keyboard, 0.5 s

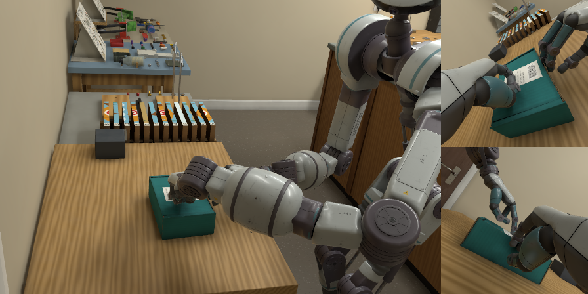R 49 752 1213, -72 67 -20, -64 -75 -17, 15, tips 21 40 153, 30 76 154, 6 75 154. L -51 737 1107, -9 98 17, 44 19 -88, 0, tips 44 -96 117, 39 -135 150, 7 -49 81. Base. Camera 1610, 4 43 90, 100 -9 0

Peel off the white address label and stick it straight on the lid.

R> z3 middle 0 1 1 L> d33 w10 index 1 -1 0
